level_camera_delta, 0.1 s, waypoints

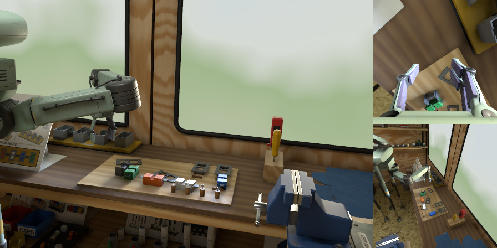R -325 422 1400, 0 100 1, 74 -1 68, 72. Base. Camera 529, 1 24 97, 100 -4 0

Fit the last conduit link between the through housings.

R532501459499481500500 B500500500
